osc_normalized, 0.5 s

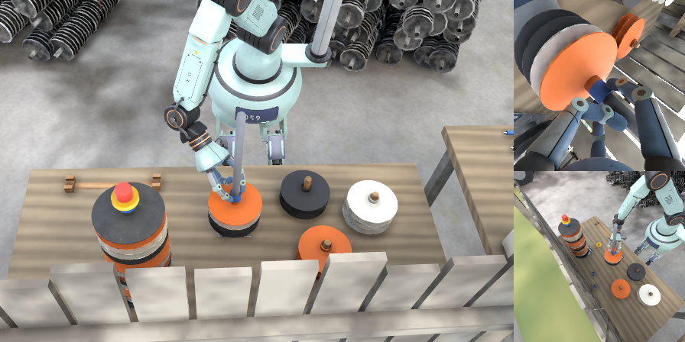R 434 -104 161, 60 52 -61, 46 40 79, 34, tips 0 28 103, 21 9 149, -22 10 150. Base. Camera 1224 -177 1335, -59 10 -80, 7 99 7

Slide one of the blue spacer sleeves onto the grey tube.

[0.000, 0.000, 0.000, 0.000, 0.000, 0.000, 0.35, 0.000, 0.000, 0.000, 0.113, 0.041, 0.019, -0.118, 0.046, 0.020, 0.000, 0.000, 0.000]
